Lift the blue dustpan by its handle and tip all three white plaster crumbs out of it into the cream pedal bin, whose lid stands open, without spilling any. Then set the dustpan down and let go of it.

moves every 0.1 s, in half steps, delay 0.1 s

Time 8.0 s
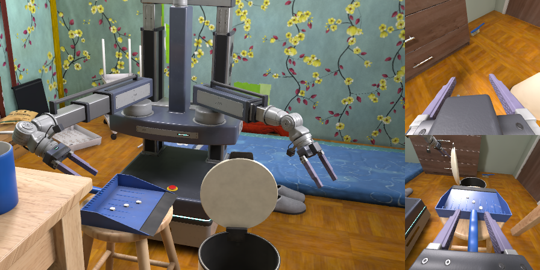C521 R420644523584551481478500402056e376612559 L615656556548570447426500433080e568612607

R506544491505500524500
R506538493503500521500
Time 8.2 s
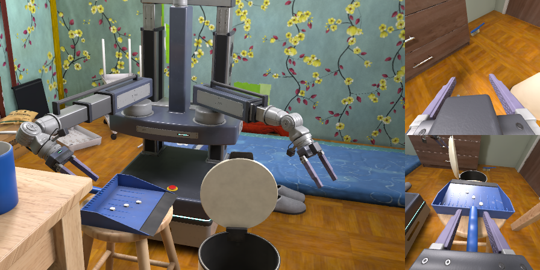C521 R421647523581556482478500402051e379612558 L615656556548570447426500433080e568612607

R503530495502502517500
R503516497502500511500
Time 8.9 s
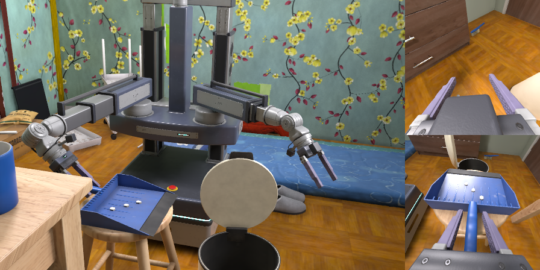C521 R422654522573566483478500402046e384612556 L615656556548570447426500433080e568612607

hold
R498498500500500500463
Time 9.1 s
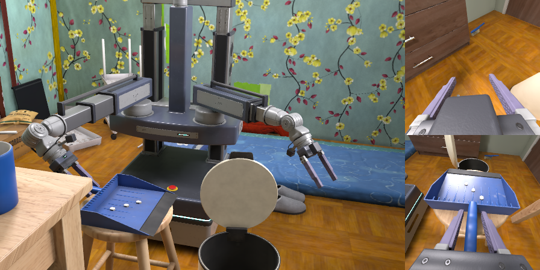C521 R422654522573566483478500402037e384612556 L615656556548570447426500433080e568612607

hold
hold
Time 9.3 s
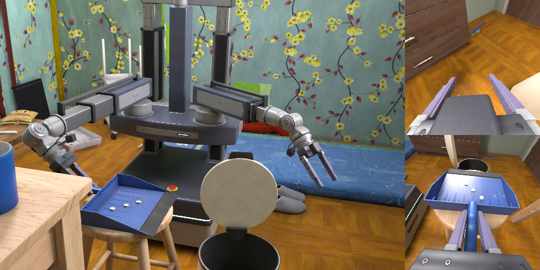C521 R422654522573566483478500402022e384612556 L615656556548570447426500433080e568612607

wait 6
R500498502
hold
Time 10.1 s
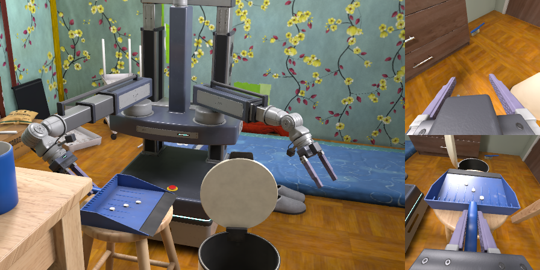C521 R422654522573566483478500402022e384612556 L615656556548570447426500433080e568612607

hold
R500498500
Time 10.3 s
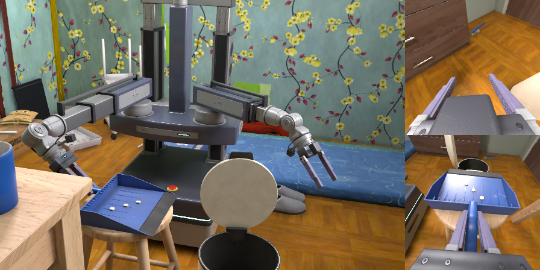C521 R422654522573566483478500402022e384612556 L615656556548570447426500433080e568612607

hold
R500496500 L500496500
R500488500e500490500 L500488500e498490500
R500476500e500478502 L500474500e498478501
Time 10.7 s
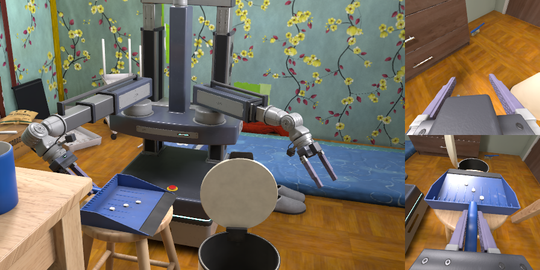C521 R422654522573566483478500402022e384612556 L615656556548570447426500433080e568612607

R500460500e498464501 L498462501e498464501
R500446500e496456501 L498450501e498456501
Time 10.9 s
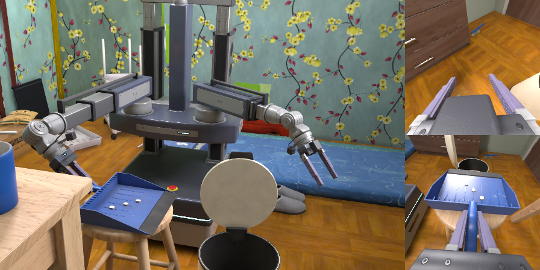C521 R422651522573567483478500402022e384610556 L615653556548570447426500433080e568610607

R500436500499500496500e491452502 L500440500e495452503
R500432500e491452504 L500436500e495452505
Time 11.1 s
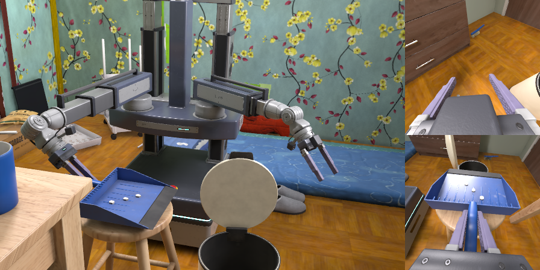C521 R422646522573566483478500402022e384606556 L614648556548569447426500433080e567606608

R500434502e493452503 L500438500e495452505
R500440502e495454503 L500442500e498454501
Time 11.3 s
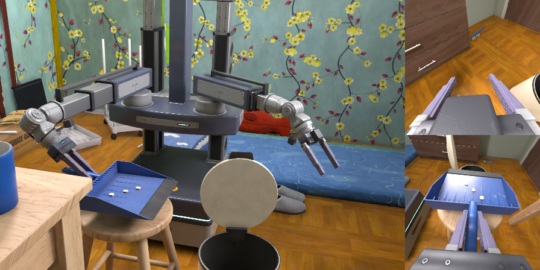C521 R422640522574565483478500402022e384601556 L614643556549568446426500433080e567601608

R500440500e498452501 L500442500e498452501
R500442500e498452501 L500444500e498452501
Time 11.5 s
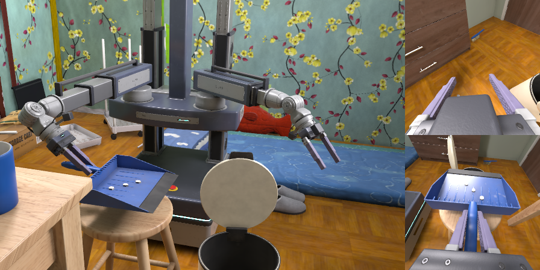C521 R422635522574565483478500402022e383596556 L615638556549568446426500433080e567596608

R500444500e498454501 L500444500e498454500
R500442502e498454501 L500444500e498454501
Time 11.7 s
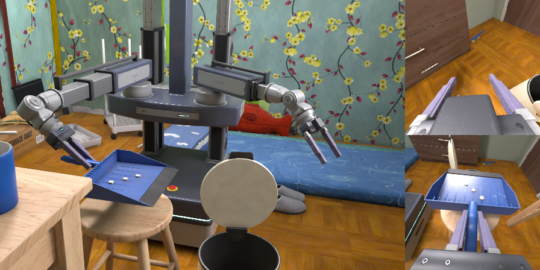C521 R422630522574565483478500402022e383591556 L615633556549568446426500433080e567591608

R500440500e496452501 L500442502e498452501
R498440500e496452501 L500442502e498452501
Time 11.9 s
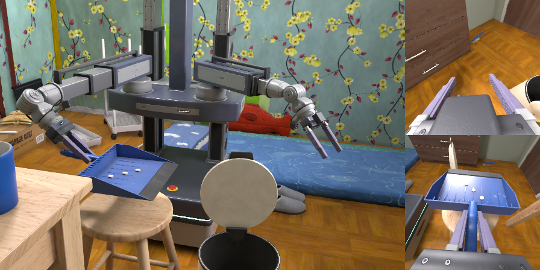C521 R422625522574565483478500402022e384586556 L615628556549568446426500433080e567586608

R498442500e498452501 L500444502e498452501
R500440502e498452501 L500442500e498452500
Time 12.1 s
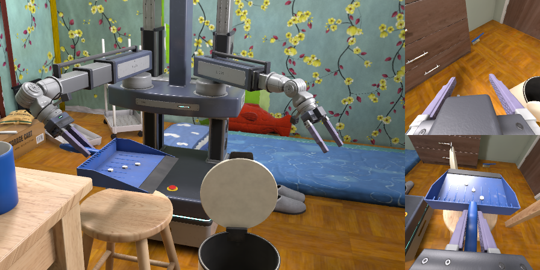C521 R422620522574565483478500402022e383581556 L615623556549568446426500433080e567581608

R500442502e500452502 L500444500e500452500
R500446500e500452500 L500448500e500452498
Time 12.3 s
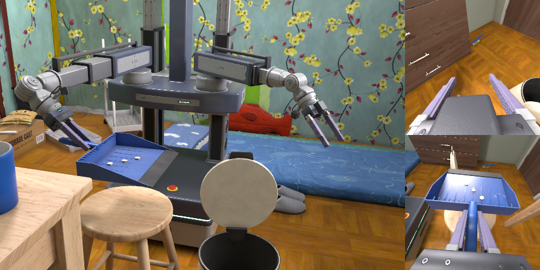C521 R422615522574565483478500402022e383576556 L615618556549568446426500433080e567576608

R500456500e504454499 L500458500e503454495
R500468500e504468501 L500470500e503468497
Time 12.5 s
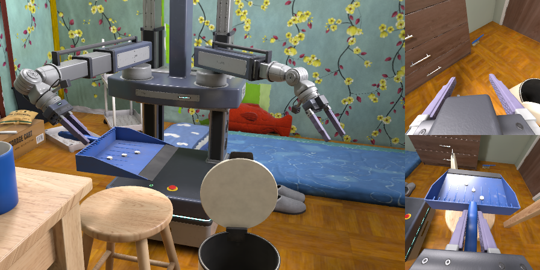C521 R422611522574565483478500402022e384571556 L615613556549569446426500433080e567571608

R500482500
hold
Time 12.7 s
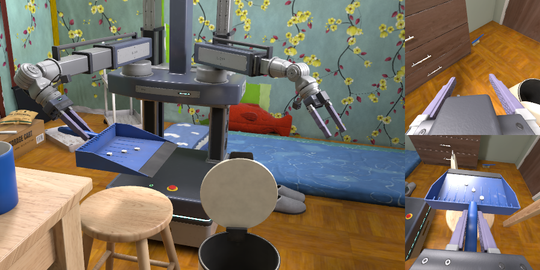C521 R422608522573566483478500402022e384567556 L615610556548570447426500433080e568567607

hold
hold
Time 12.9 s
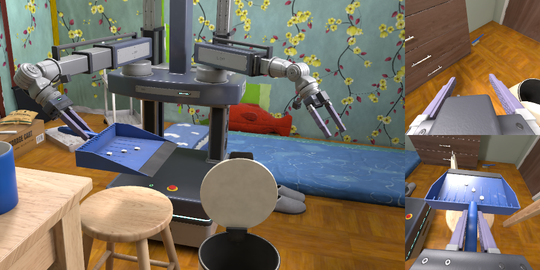C521 R422608522573566483478500402022e384567556 L615611556548570447426500433080e568567607

R514494493499498496500
R531494483499496496500
R550496471500492498500
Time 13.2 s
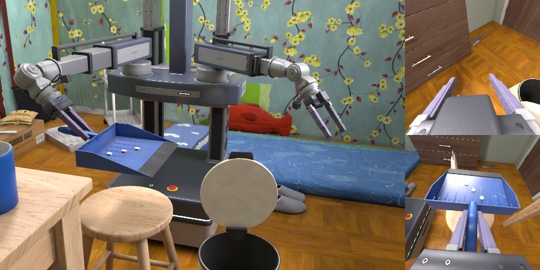C521 R423608521573566483478500402022e385567555 L615611556548570447426500433080e568567607

R564496462500490498500
R576498454500488500500
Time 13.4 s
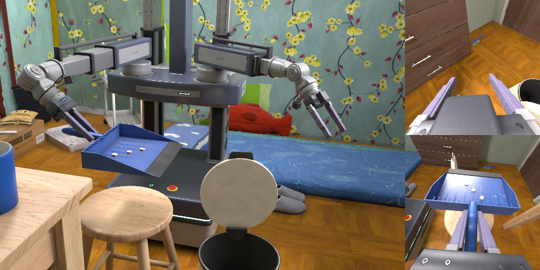C521 R427608518574566485481500402022e388567552 L615611556548570447426500433080e568567607

R586502448500486502500
R590510447499486506500
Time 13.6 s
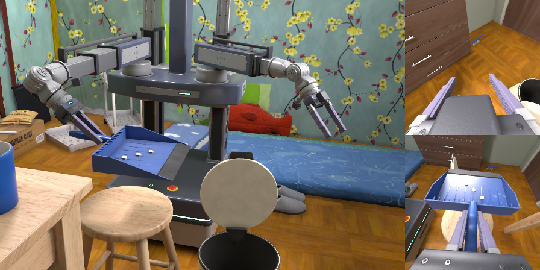C521 R435609514574566489485500401022e394567545 L615611556548570447426500433080e568567607

R590516449500486510500
R591524454500486516500
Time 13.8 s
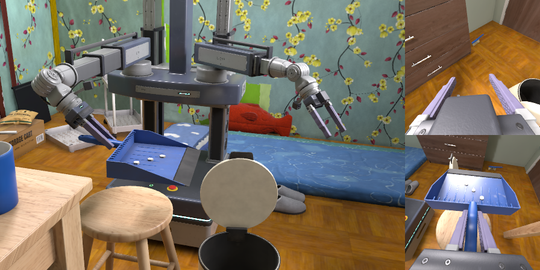C521 R444610508572569493490500401022e403567538 L615611556548570447426500433080e568567607

R589532455501488523500
R585538462499490529500
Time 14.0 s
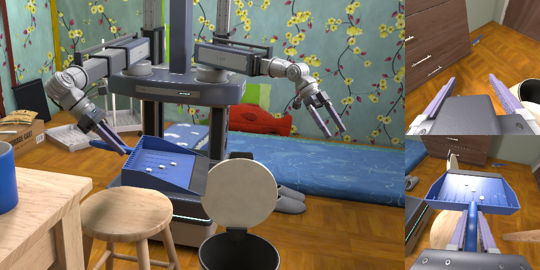C521 R453613503568573496495500400022e413567531 L615611556548570447426500433080e568567607

R577538471501492531500
R571536480500494533500
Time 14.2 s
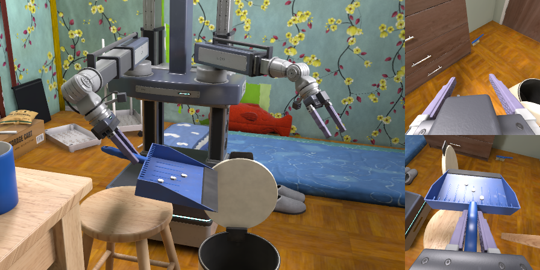C521 R462617499560580499499499400022e425567525 L615611556548570447426500433080e568567607

R565532484499496533500
R562528490499496533500
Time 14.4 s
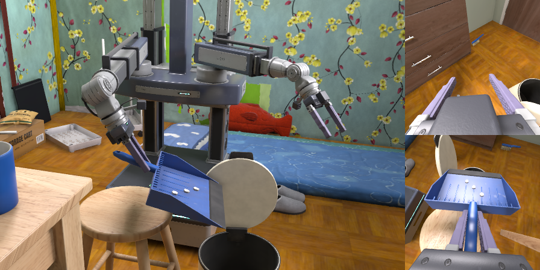C521 R470622497549587501501500400022e437567522 L615611556548570447426500433080e568567607

R559522493499498533500
R556518497500498533500
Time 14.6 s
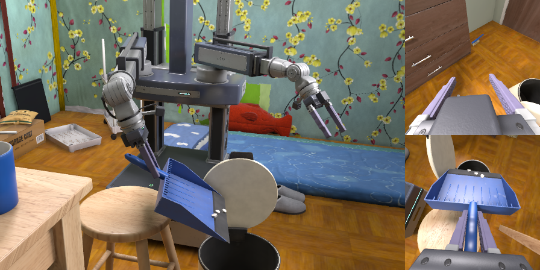C521 R476625496538593500502499400022e449567520 L615611556548570447426500433080e568567607

R558514499499498533500
R558512499498498534500
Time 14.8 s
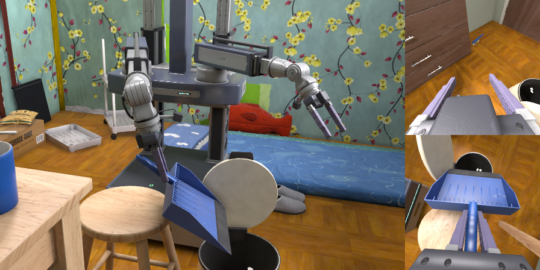C521 R480627495529596500503499400022e461567520 L615611556548570447426500433080e568567607

R559506502498500534500
R561502504500500535500
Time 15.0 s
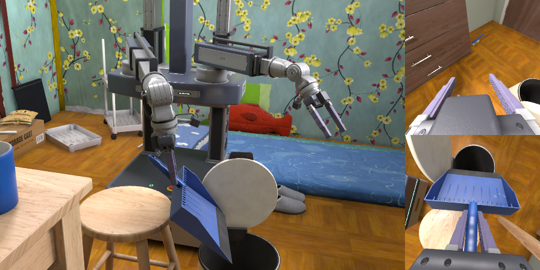C521 R488629495513599500504499400022e473567519 L615611556548570447426500433080e568567607

R563496502499500533500 L498496501
R565490503499500533500
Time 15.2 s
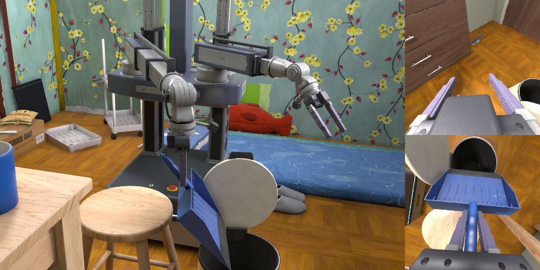C521 R494630495500600500504500400022e486567519 L615611556548570447426500433080e568567607

R565486503499500533500
R561484504499500531500
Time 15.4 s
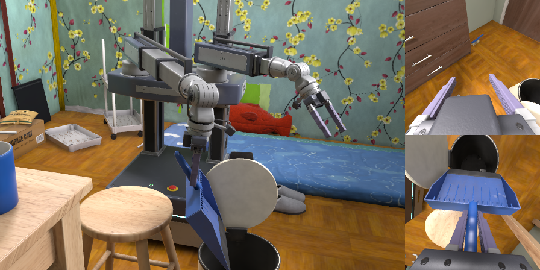C521 R500629495488599499504499400022e498567519 L615611556548570447426500433080e568567607

R553482502500500527500
R543484502499500520500
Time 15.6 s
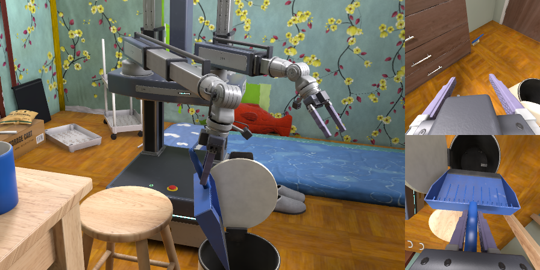C521 R507628496476597499504499400022e511567519 L615611556548570447426500433080e567567607

R534486504501500515500
R516490504500500508500
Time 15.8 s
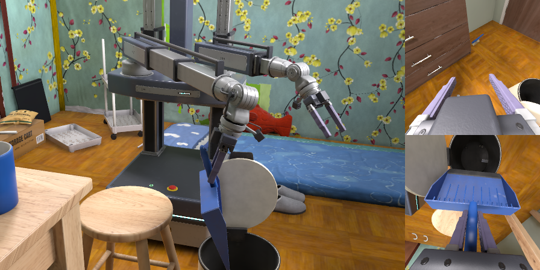C521 R511626496470595499504500400022e520567519 L615611556548570447426500433080e567567607

R506494501
hold
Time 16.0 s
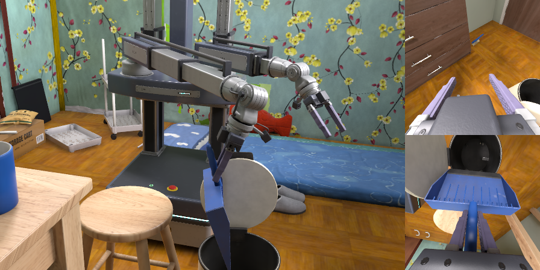C521 R514625496465594499504500400022e524567519 L615611556548570447426500433080e567567607

hold
hold
R482504500500500492500
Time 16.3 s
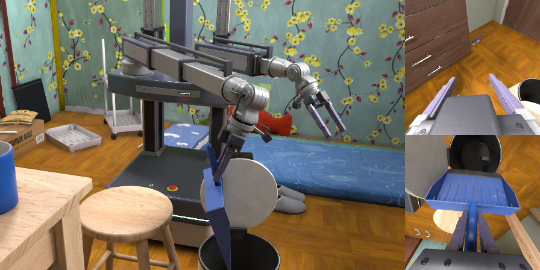C521 R514625496464593499504500400022e524567519 L615611556548570447426500433080e567567607

R461510499500500482500
R439514498501500471500
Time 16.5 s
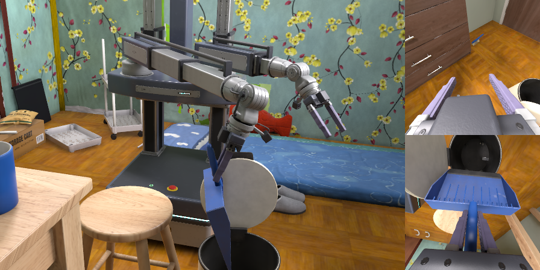C521 R513626496466594499504500400022e522567519 L615611556548570447426500433080e567567607

R433514499502500466500
R426512499501500461500
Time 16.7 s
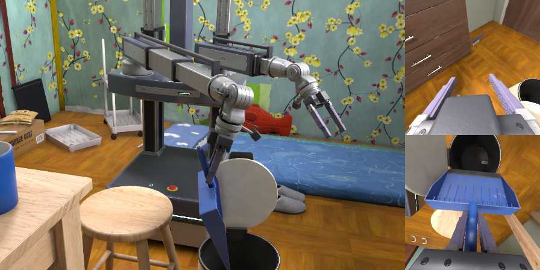C521 R508627496475597499504500400022e512567519 L615611556548570447426500433080e567567607

R426506499501500461500
R429500498501500461500
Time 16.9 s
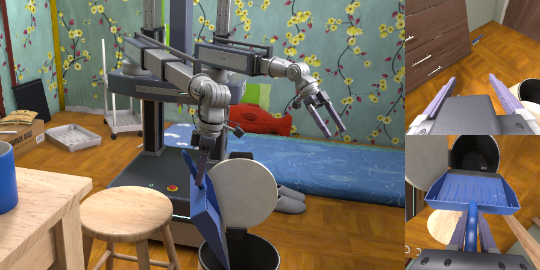C521 R500629495489599500504500400022e498567519 L615611556548570447426500433080e567567607

R435494497502500464500
R434490499500500463500
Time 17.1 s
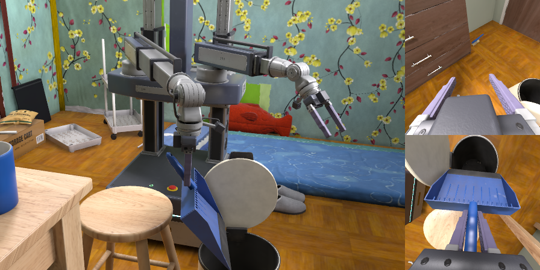C521 R493629495502600500504500400022e484567519 L615611556548570447426500433080e567567607

R436484501500500463500
R436478503501502461500
